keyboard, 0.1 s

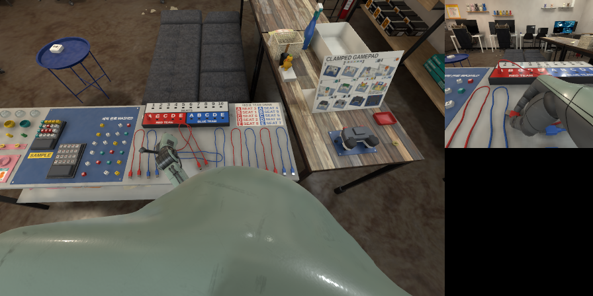R -328 829 447, -55 82 15, 27 0 96, 2, tips 21 39 149, 22 67 150, 8 53 79, -13 49 71. Base. Camera 847, 0 88 47, 100 0 0

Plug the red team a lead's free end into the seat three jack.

> r4 x2
